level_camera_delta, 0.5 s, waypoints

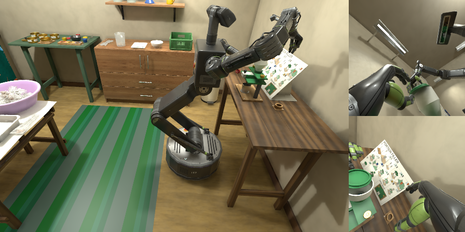R 656 325 1092, 0 100 0, 90 0 45, 92, tips 15 -7 124, 24 100 126, 6 100 125, -10 40 67, -21 39 59. L 604 417 1340, -3 -6 -100, 0 100 -6, 34, tips 15 -22 124, 24 -71 125, 6 -71 125, -10 -40 66, -21 -39 60. Base. Camera 1476, 2 60 80, 100 -3 0

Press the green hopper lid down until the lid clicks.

R500500500500500500499t500500500m500500500r500500500l500500500 L499501494500501499499i500501500r500500500l500500500 B500500500
